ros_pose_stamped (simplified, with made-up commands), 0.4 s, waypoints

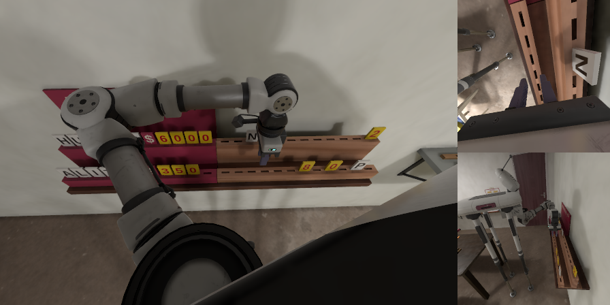R 493 -251 989, 0 0 -100, 93 -37 0, 26. Base. Head -23 52. Camera 239 -29 1425, 56 -24 -79, -39 -92 0
pose: {position: {x: 0.4929, y: -0.2512, z: 0.9886}, orientation: {x: -0.826, y: -0.563, z: 0.001, w: 0.002}}
gripper: {position: 0.0261}
base: {forward: 0.0000, left: 0.0000, turn_left: 0.000}
head: {pan: -0.400, tilt: 0.911}

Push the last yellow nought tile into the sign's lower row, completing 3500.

pose: {position: {x: 0.4395, y: -0.3916, z: 0.9884}, orientation: {x: -0.827, y: -0.563, z: 0.003, w: 0.000}}
base: {forward: -0.0001, left: -0.0001, turn_left: 0.000}
head: {pan: -0.398, tilt: 0.911}
